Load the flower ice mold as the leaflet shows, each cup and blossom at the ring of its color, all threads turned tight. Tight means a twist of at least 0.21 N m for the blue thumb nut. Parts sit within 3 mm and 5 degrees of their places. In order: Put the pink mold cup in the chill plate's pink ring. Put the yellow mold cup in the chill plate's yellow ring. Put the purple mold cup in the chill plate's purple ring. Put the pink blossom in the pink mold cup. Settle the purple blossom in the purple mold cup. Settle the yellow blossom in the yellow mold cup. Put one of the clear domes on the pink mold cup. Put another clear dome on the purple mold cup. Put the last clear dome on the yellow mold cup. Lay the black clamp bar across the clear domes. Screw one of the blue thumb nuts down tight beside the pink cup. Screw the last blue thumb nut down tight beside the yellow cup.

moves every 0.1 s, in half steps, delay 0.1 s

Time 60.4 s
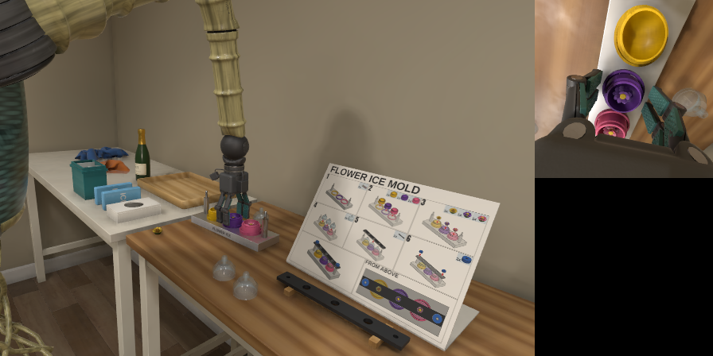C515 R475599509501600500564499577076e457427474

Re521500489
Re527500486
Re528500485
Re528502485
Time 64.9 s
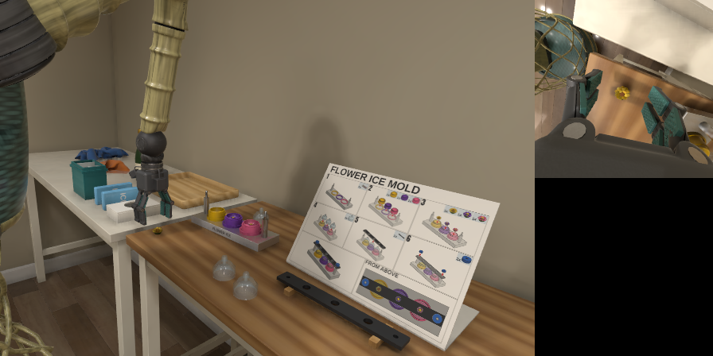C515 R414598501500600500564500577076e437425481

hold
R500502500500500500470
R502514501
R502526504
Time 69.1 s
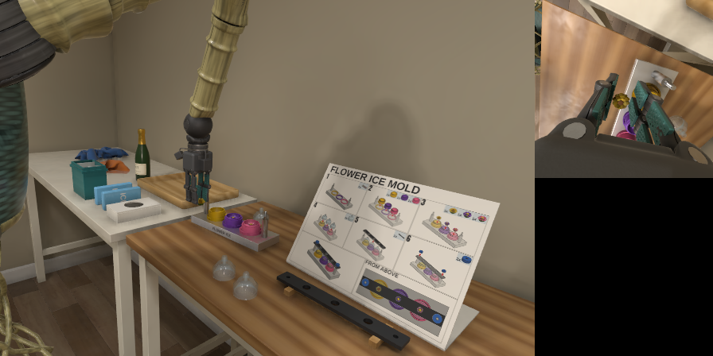C515 R449584516499600500564500577030e483427457

R535496538
R519504533
R512508526
R506512513
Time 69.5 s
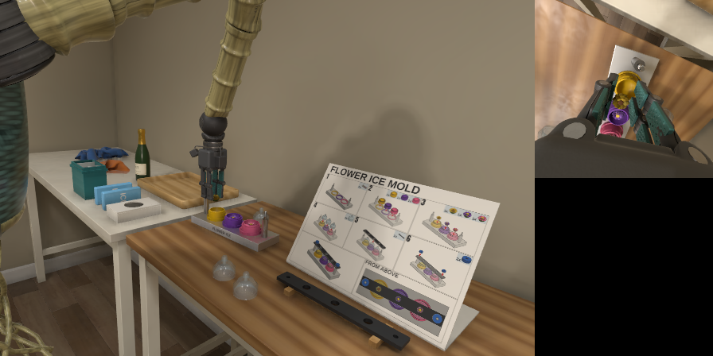C515 R457584523500600500564500577030e486431457

R502510504
R500506500
hold
hold
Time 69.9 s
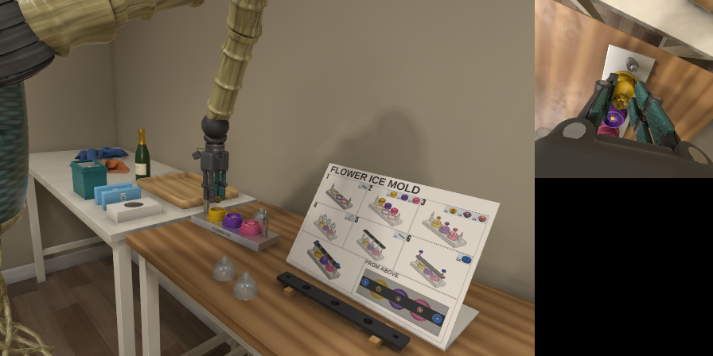C515 R457586524500600500564500577030e486432458

hold
R499510502
R499520502
R499524502
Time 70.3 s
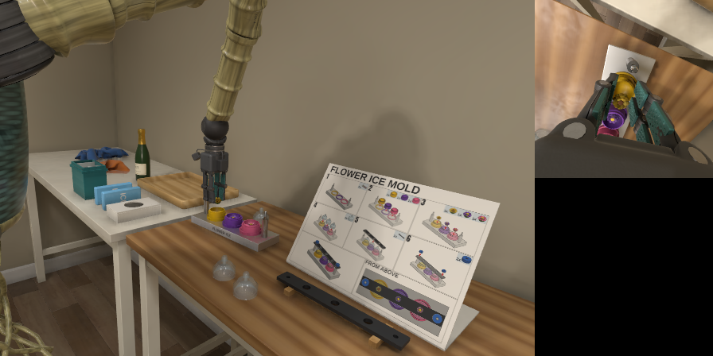C515 R457588524500600500564500577030e486434459

R500524500
R498520499
R498514499
R497508501
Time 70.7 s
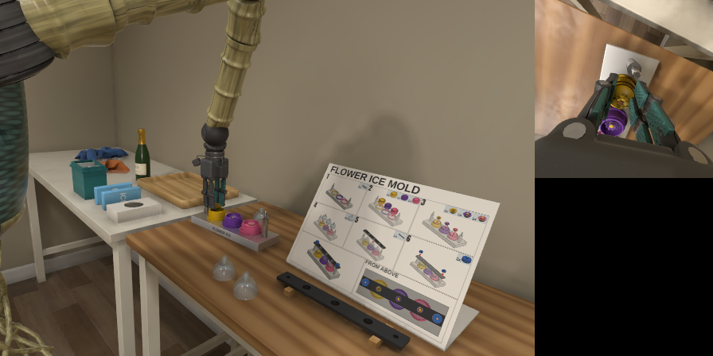C515 R457592524500600500564500577030e485436461

R498506499
Re509508496
R500500500
hold
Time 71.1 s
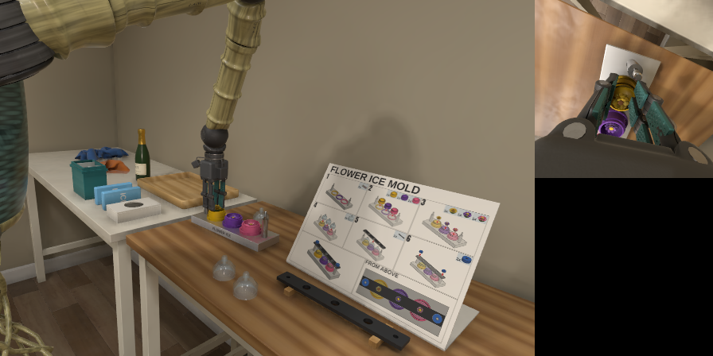C515 R457593524500600500564500577030e486438461

hold
R497500501500500500532
hold
R500500500
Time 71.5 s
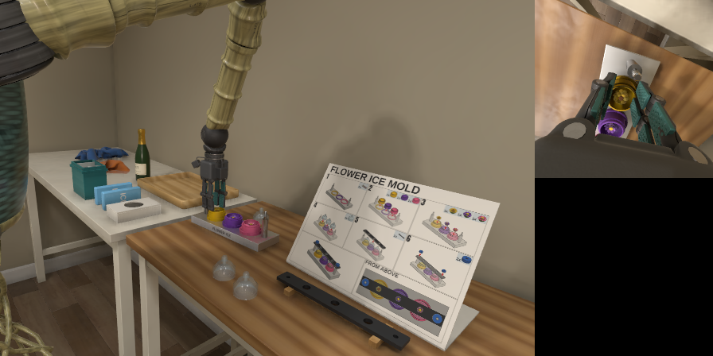C515 R457593524500600500564500577057e486438461

hold
hold
hold
R510506492500500500514
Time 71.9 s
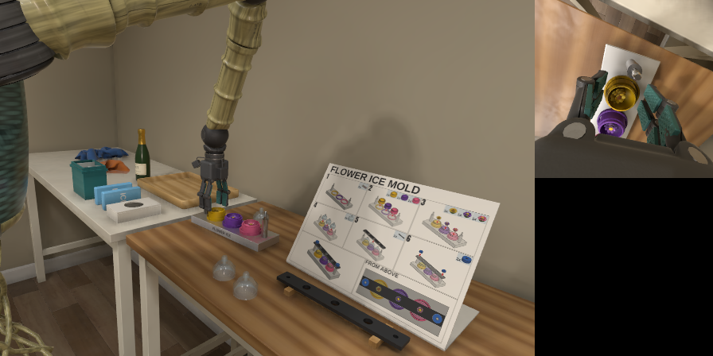C515 R457593524500600500564500577062e486438461

R517512484
R516520486
R507522493
R501520498
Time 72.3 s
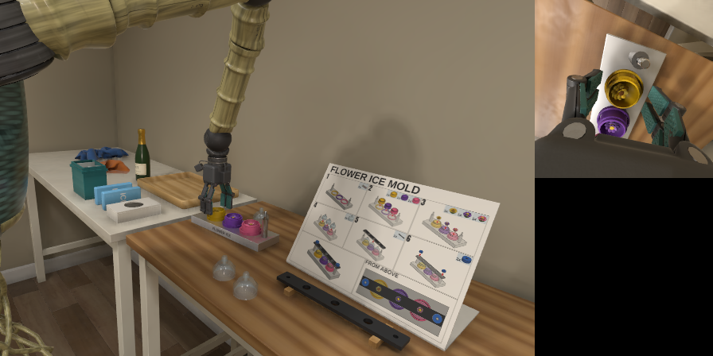C515 R460596522500600500564500577076e487439460

R499512502
hold
hold
R501500498
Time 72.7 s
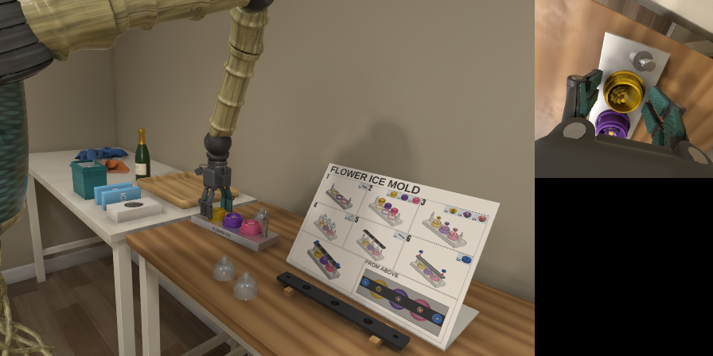C515 R460599522500600500564500577076e487441461

hold
R500500500500500500474
hold
hold
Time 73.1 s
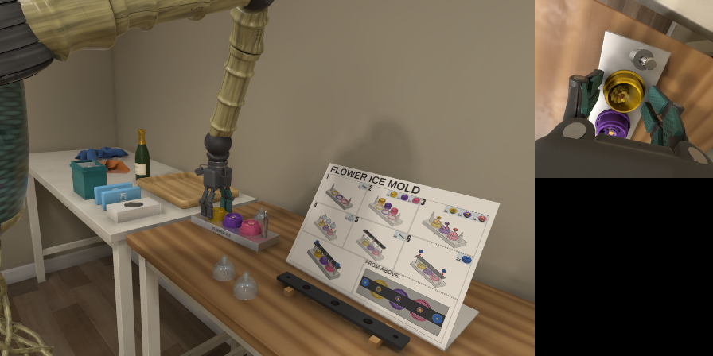C515 R460599522500600500564500577064e487441461

hold
R497498501
R497492501500500500492
R498484499
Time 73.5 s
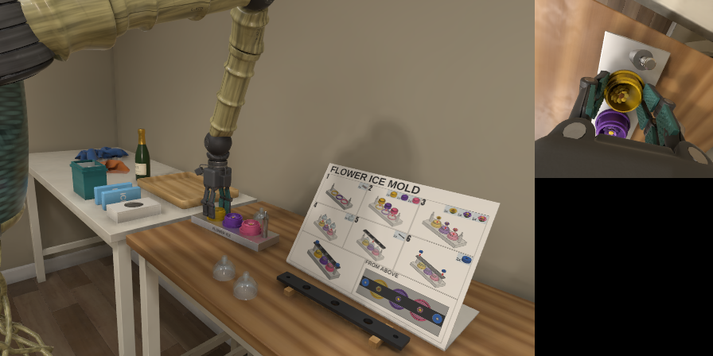C515 R460598522500600500564500577056e487440461

R500478500
R500476500
R500478500
R500482500497500501500
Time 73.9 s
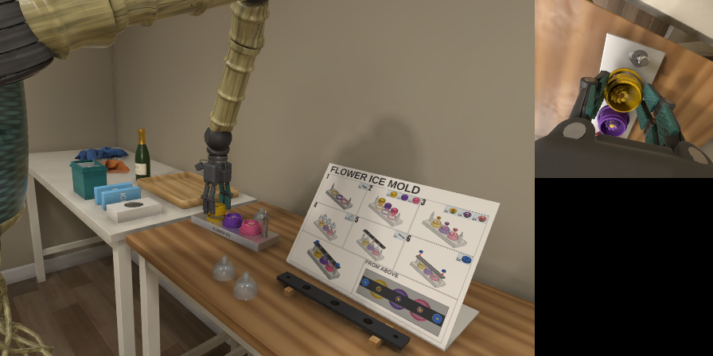C515 R460594522500600500564500577056e488437459

R500488500489500510500
R501496503479500518500
R505502503474500524500
R507502504472500525500
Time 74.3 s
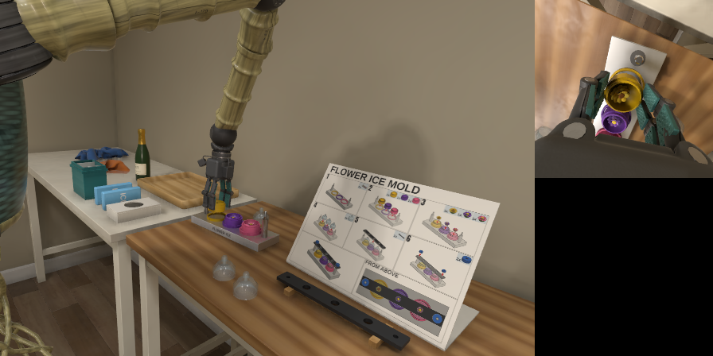C515 R460592522492599490563513576056e494442456

R502502504474500524500
R501502503475500522500
R501502503475500522500e516570505
R501502503476502523500
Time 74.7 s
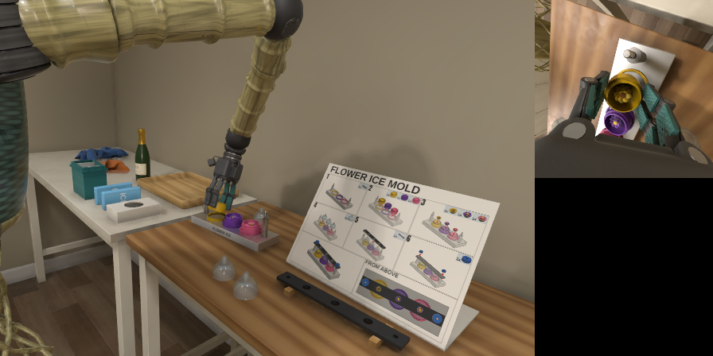C515 R461592523473591468558542570056e501461455

R502502501484502514500
R500500500496500502500
R494496499511500490500
R495496497522500480500
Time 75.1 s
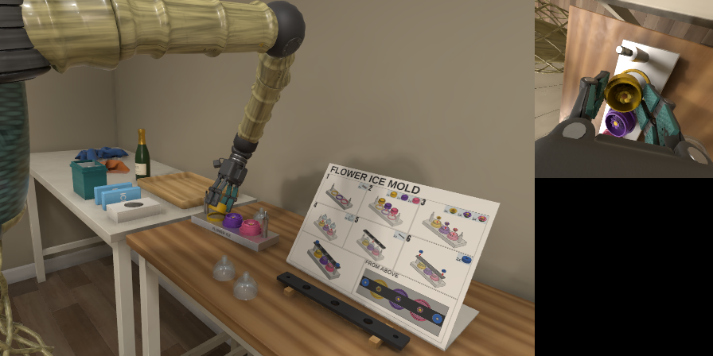C515 R461593523468587463556549567056e502466455

R498496496526500476500
R497496498526500476500
R497496498526500476500
R495498497526500476500
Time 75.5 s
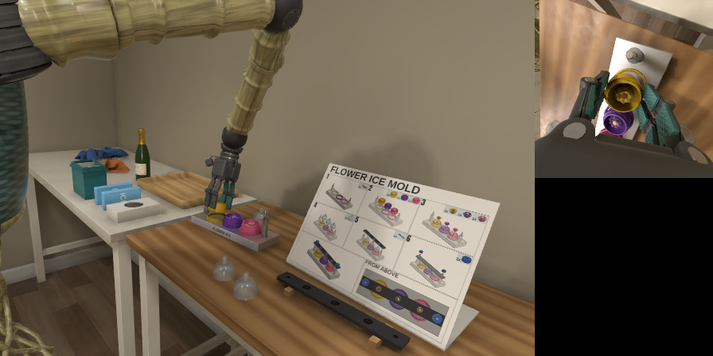C515 R461593523483597481562525574056e500453454

R495498497526500476500e453432518
R495496497525500478500
R497496498516498486500
hold
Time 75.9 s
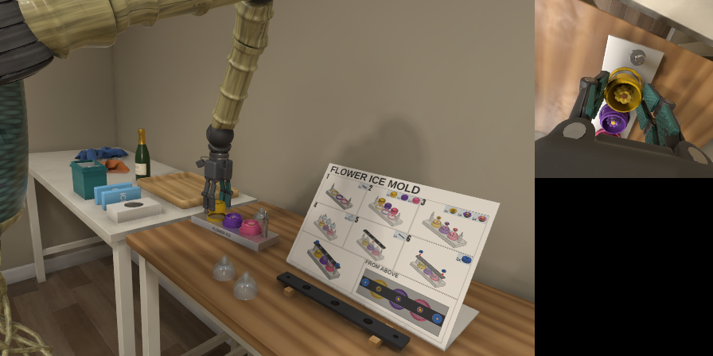C515 R460592522500600500564500577056e488436458

hold
hold
hold
hold
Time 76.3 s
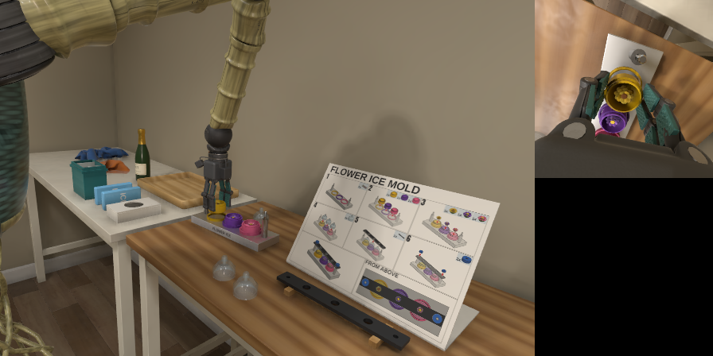C515 R460592522500600500564500577056e488436459

R497498501
hold
hold
R500510500
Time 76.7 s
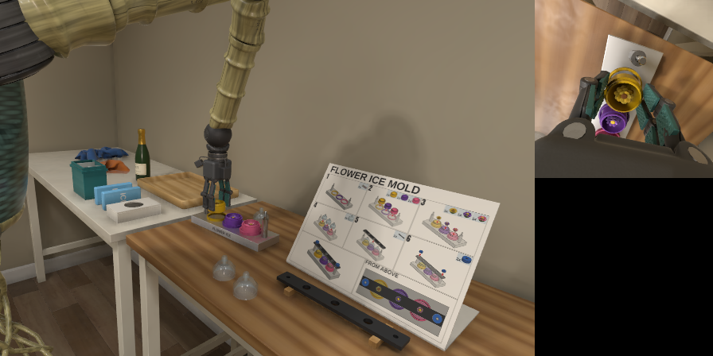C515 R460592522500600500564500577056e488436459

R500520500
R500524500
R500522500
R500518500
